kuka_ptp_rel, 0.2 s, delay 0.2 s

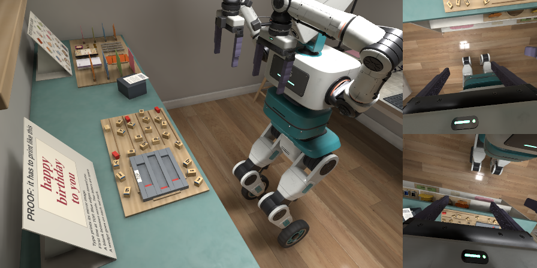R joints 155 39 -114 104 -39 100 -121, 327 -178 331, 0 0 -100, 0 100 0, 128. L joints 146 23 -98 99 -37 97 -104, 299 61 336, 0 0 -100, 0 -100 0, 128. Torso joints 274. Base. Camera 906 707 779, -37 -68 -63, -89 45 5

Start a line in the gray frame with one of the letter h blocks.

R: PTP_REL {A1 -0.42, A2 -0.34, A3 -0.13, A4 -0.47, A5 -0.16, A6 -0.06, A7 -0.27}
L: PTP_REL {A1 -0.35, A2 0.04, A3 -0.22, A4 -0.27, A5 -0.23, A6 0.03, A7 -0.37}
SET_base({forward 9.6, left 0.0, turn_left 1.23})
